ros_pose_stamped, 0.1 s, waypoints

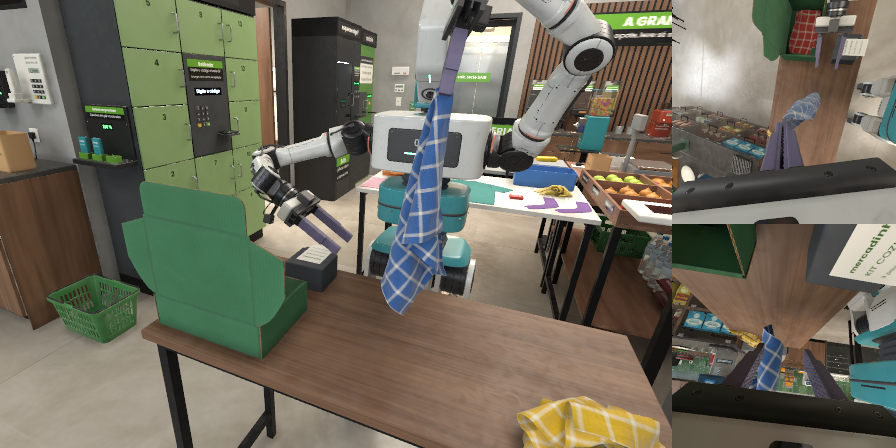R 408 -129 177, -2 85 -53, -100 -2 0, 71. L 434 89 549, 35 -6 -93, -89 -32 -31, 2. Base. Camera 1186 205 558, -85 -38 -36, -42 91 2
right_pose: {position: {x: 0.4079, y: -0.1289, z: 0.1768}, orientation: {x: -0.624, y: 0.612, z: 0.346, w: 0.340}}
right_gripper: {position: 0.0710}
left_pose: {position: {x: 0.4340, y: 0.0885, z: 0.5486}, orientation: {x: -0.797, y: 0.576, z: -0.164, w: 0.079}}
left_gripper: {position: 0.0020}
base: {forward: 0.0000, left: 0.0000, turn_left: 0.000}

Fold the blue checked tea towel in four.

right_pose: {position: {x: 0.4079, y: -0.1289, z: 0.1767}, orientation: {x: -0.624, y: 0.612, z: 0.346, w: 0.340}}
left_pose: {position: {x: 0.4244, y: 0.0921, z: 0.5478}, orientation: {x: -0.819, y: 0.555, z: -0.139, w: 0.050}}
left_gripper: {position: 0.0036}
base: {forward: 0.0001, left: 0.0000, turn_left: 0.000}
